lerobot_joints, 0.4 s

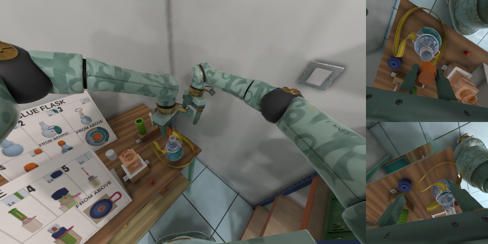R joints 89 15 -85 53 -116 104 68, 586 -93 982, -12 22 -97, -89 -45 0, 90. L joints 113 5 -119 82 133 -82 146, 493 17 992, 2 7 -100, -80 59 2, 34. Torso joints 352. Base. Camera 142 -10 1391, 70 -8 -71, -12 -99 0
{"right_j1.pos": 88.9, "right_j2.pos": 14.9, "right_j3.pos": -84.5, "right_j4.pos": 53.4, "right_j5.pos": -116.1, "right_j6.pos": 103.8, "right_j7.pos": 68.1, "right_grip.pos": 82, "left_j1.pos": 112.8, "left_j2.pos": 4.6, "left_j3.pos": -119.5, "left_j4.pos": 81.9, "left_j5.pos": 132.7, "left_j6.pos": -81.9, "left_j7.pos": 146.3, "left_grip.pos": 31, "t1.pos": 352.4, "forward.pos": 0.0, "left.pos": 0.0, "turn_left.pos": 0.0}

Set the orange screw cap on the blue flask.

{"right_j1.pos": 88.9, "right_j2.pos": 14.9, "right_j3.pos": -84.5, "right_j4.pos": 53.4, "right_j5.pos": -116.2, "right_j6.pos": 103.8, "right_j7.pos": 68.2, "right_grip.pos": 82, "left_j1.pos": 113.0, "left_j2.pos": 1.6, "left_j3.pos": -119.7, "left_j4.pos": 79.9, "left_j5.pos": 133.9, "left_j6.pos": -81.7, "left_j7.pos": 150.4, "left_grip.pos": 22, "t1.pos": 352.3, "forward.pos": 0.0, "left.pos": 0.0, "turn_left.pos": 0.0}
